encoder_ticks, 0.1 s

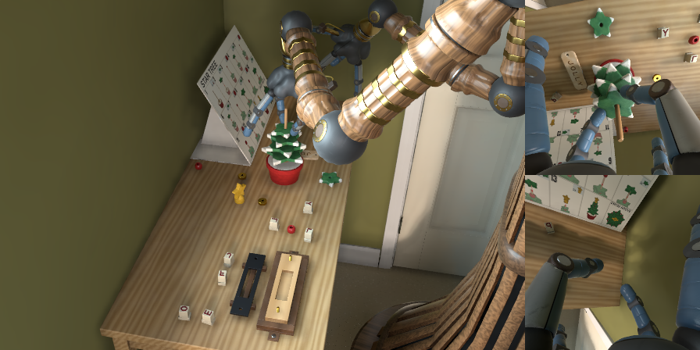R joints 20 -11 -1 121 0 -71 89, 587 -418 206, 59 -21 -78, -32 -95 1, 47, tips 0 -33 179, 144 0 160, 0 33 179, -146 0 157. L joints 9 31 -63 90 26 -104 16, 578 -86 179, 3 2 -100, -75 66 0, 41, tips 0 30 178, 125 0 173, 0 -30 179, -125 0 172. Torso joints 596. Base. Camera 69 1177 1034, 34 -72 -60, -91 -42 0
2278,1922,2039,3426,2048,1240,3057,47,0,-33,179,144,0,160,0,33,179,-146,0,157,2152,2405,1327,3073,2348,867,2233,41,0,30,178,125,0,173,0,-30,179,-125,0,172,596,0,0,2048

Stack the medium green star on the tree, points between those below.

2278,1921,2039,3426,2048,1240,3057,47,0,-34,179,147,0,157,0,34,179,-146,0,157,2152,2405,1327,3074,2348,867,2233,42,0,31,178,126,0,172,0,-32,179,-125,0,172,596,0,0,2048
